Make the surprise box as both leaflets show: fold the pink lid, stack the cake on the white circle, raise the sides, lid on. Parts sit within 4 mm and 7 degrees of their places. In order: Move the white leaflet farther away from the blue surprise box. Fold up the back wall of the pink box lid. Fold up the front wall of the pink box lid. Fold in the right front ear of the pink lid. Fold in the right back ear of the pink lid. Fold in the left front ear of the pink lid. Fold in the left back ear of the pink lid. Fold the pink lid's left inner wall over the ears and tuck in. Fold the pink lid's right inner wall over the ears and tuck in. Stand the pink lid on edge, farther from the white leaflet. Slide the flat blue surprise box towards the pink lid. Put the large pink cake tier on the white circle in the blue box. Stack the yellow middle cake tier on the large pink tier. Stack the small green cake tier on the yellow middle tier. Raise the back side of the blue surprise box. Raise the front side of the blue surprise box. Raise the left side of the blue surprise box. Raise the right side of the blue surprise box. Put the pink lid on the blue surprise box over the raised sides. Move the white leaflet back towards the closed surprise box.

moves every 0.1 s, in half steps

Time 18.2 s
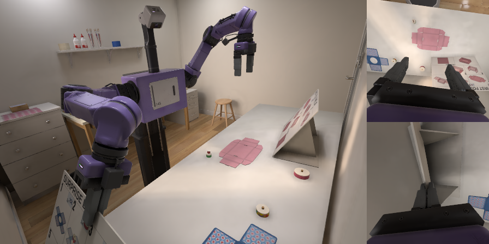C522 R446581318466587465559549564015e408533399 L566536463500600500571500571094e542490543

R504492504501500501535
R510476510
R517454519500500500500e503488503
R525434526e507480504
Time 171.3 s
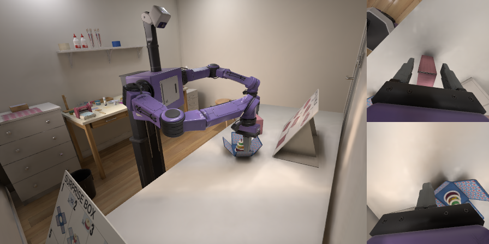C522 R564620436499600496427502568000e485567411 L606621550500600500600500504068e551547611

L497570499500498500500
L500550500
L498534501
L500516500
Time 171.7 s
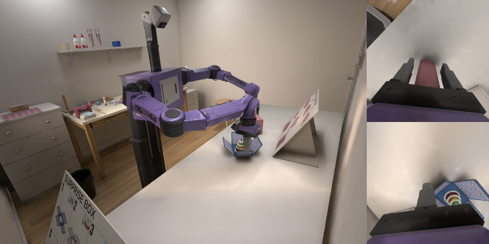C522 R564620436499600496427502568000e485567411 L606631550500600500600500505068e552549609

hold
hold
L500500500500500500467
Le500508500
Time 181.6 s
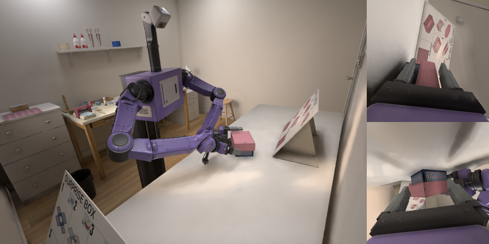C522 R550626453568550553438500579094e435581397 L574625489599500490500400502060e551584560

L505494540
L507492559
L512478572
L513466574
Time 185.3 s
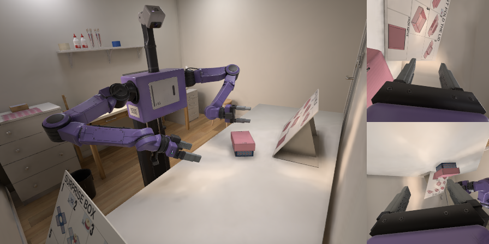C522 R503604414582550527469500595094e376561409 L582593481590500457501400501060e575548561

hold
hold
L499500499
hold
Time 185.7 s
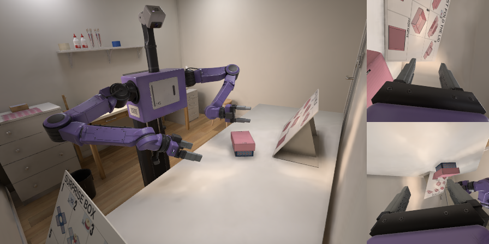C522 R504604414582550527469500595094e377562409 L582593482590500457501400502060e575547562

hold
R500500500
hold
hold
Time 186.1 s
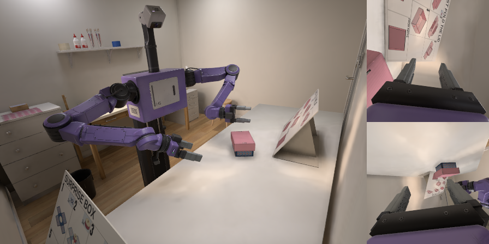C522 R504604414582550527469500595094e377562409 L582593482590500457501400502060e575547562

R491494483499506504500
R482486464496514513495
R467474436494524524500
R454464412492534534494
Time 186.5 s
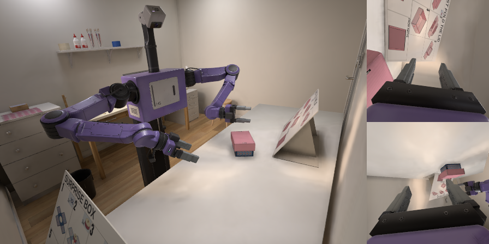C522 R500601408580558519477500597084e375558409 L582593482590500457501400502060e575547562

R443458394493540540500
R438456386491544541497
R437454383491544541500
R436454384490544543496
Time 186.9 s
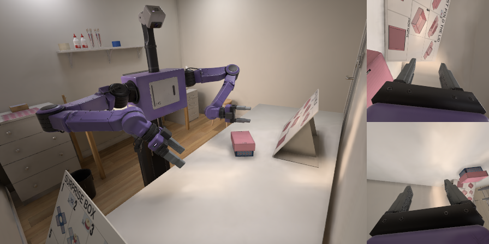C522 R490593389566575497502502600077e372552411 L582593482590500457501400502060e575547562

R436452384490544543500
R435452386490544543496
R433452387490544543500
R432452389491544544497
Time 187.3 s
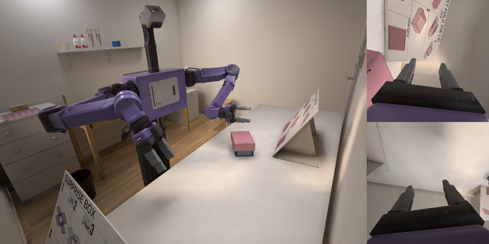C522 R478585369542588479526511596070e376552408 L582593482590500457501400502060e575547562

R432450389491544544500
R432448389491544544500
R432448391488544544500
R431448393488544544500
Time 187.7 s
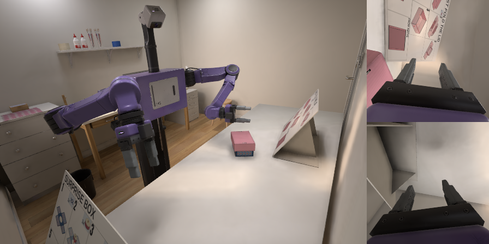C522 R467577350512594467545524586070e386552402 L582593482590500457501400502060e575547562

R431446393488544544500
R432444394490544543500e587480475
R438448403491540541500
R445456415493534537500
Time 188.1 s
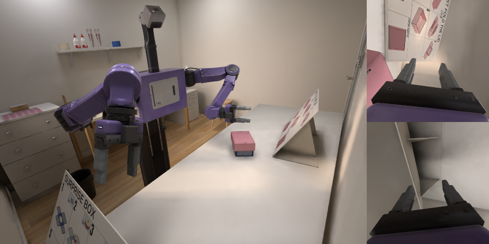C522 R455568333481591464558540571070e400548398 L582593482590500457501400501060e575547562

R459466436492526529500
R471476458495518520500
R484486479e521482498
hold
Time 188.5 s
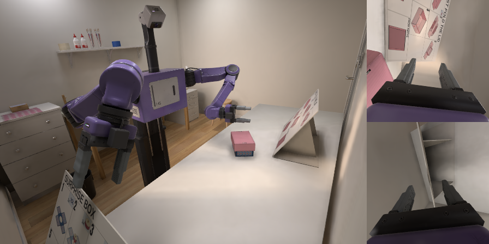C522 R450564326467588465560548564070e409545397 L582593482590500457501400502060e575547562

hold
hold
hold
hold
Re492482503
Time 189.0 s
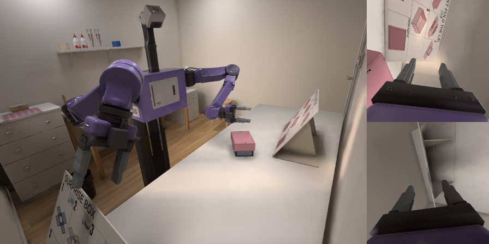C522 R450563326467587464560549564070e409544397 L582593482590500457501400502060e575547562

Re492470503
Re490460505
Re493464504
R500498500e490464507
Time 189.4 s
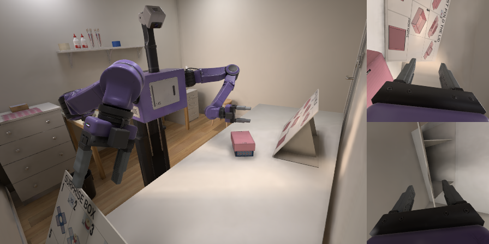C522 R450564326467587464559549564070e407538398 L582593482590500457501400501060e575548562

Re493462507
Re495460509
hold
hold
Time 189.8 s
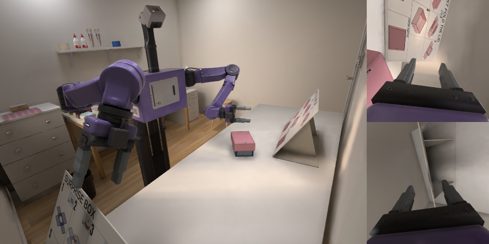C522 R450563326467587464560549564070e406532399 L582593482590500457501400502060e575547562

hold
hold
R496514493499500501486
R493532485499500501470
R487556473
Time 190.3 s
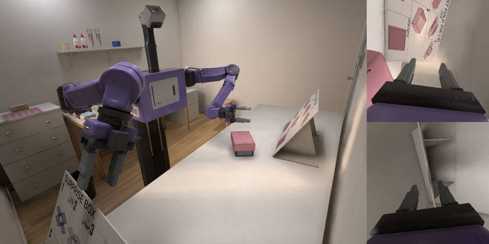C522 R450565325466587464559549564040e406533399 L582593482590500457501400502060e575547562

R483568465
R482570467
R484560471
R487544482
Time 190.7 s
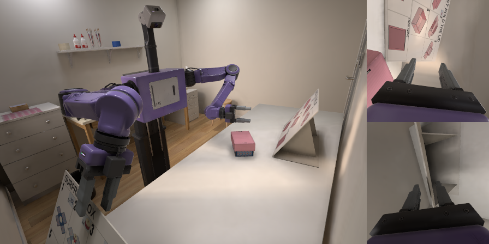C522 R447577319466587464559549564040e407536398 L582593482590500457501400501060e575547562

R490528488
R494514494
hold
R500502500
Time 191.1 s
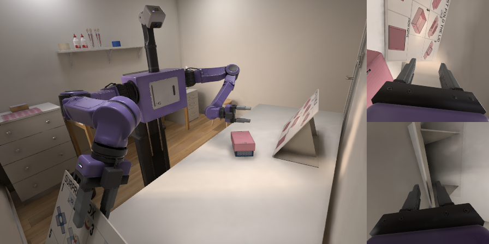C522 R445581318466587464559549564040e406538398 L582593482590500457501400502060e575547562

R500500500500500500482
hold
hold
hold
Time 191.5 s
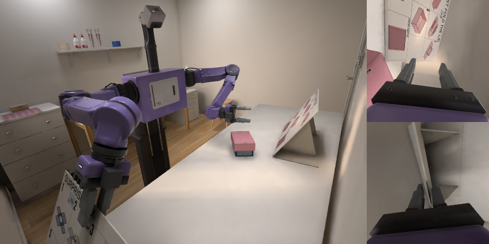C522 R445581317466587464559549564022e406538398 L582593482590500457501400502060e575547562

R500500500500500500487
hold
R500500500500500500491
hold
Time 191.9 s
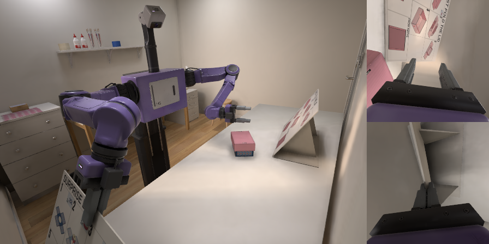C522 R446581317466587464559549564007e406538398 L582593482590500457501400502060e575547562

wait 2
R500492500
R500482500
R501468501
R502458504
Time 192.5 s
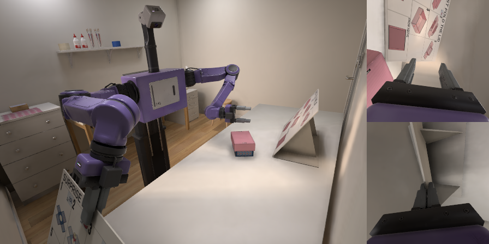C522 R445579317466587465559549564007e407537398 L582593482590500457501400501060e575547562

R505460513499504499500
R509472522497510500500
R517482541499522501500
R526486557499532501500
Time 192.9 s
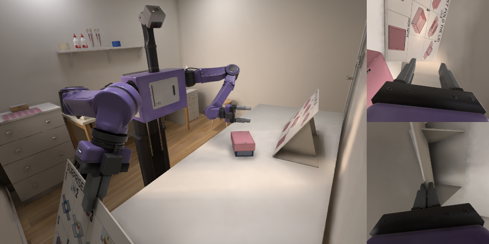C522 R446574320466587466562549561007e407534398 L582593482590500457501400502060e575547562

R530486570500538500500
R533486578499542499500
R533488581500542500500e521476504
R533488581499544501500e524472506
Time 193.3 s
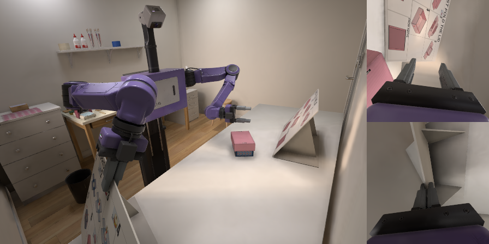C522 R452572333458587476576549543007e411530399 L582593482590500457501400502060e575547562

R535490580499544501500e526470508
R536490581499544501500
R538490582500544500500
R536490581500544500500
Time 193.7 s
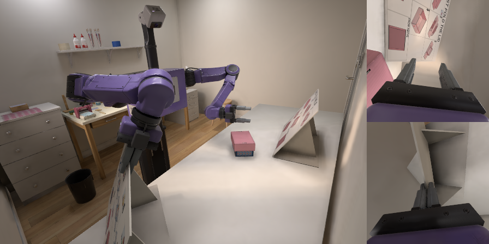C522 R458570347452587488584549522007e415524401 L582593482590500457501400501060e575547562

R538492582500544500500
R538494582499544501500e529460519
R539494584499544501500e529464519
R540496582499544501500
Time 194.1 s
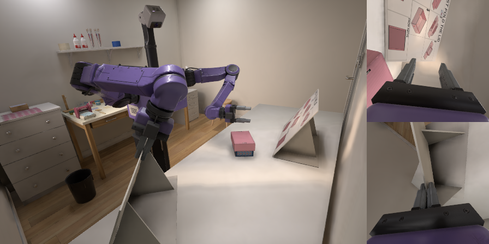C522 R465570361451587501587549499007e420517404 L582593482590500457501400502060e575547562

R542498584499544501500
R545500584499544501500
R546500585500544500500e527472520
R548502584500544500500e525478518
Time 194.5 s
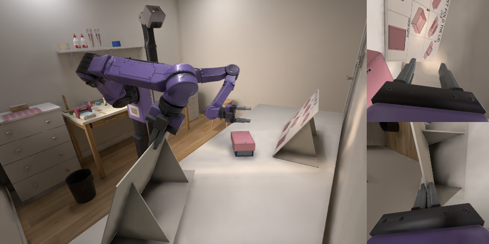C522 R472570375453587514584549476007e426511408 L582593482590500457501400502060e575547562

R549506585500544500500
R553512586500544500500
R559520589500542500500
R565526586500540500500e543482524
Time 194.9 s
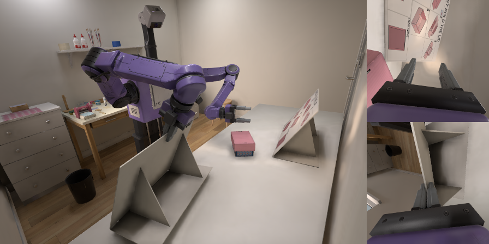C522 R481572389459587526575549455007e430508411 L582593482590500457501400501060e575547562

R560532571499530501500
R549534550499520501500
R530532529
R513528512
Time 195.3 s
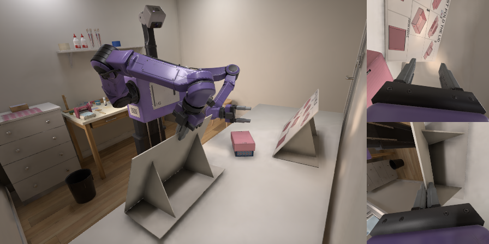C522 R490577399462587531567549444007e436507413 L582593482590500457501400502060e575547562

R503520503
R500516500
R500508500499500501500
R499506501
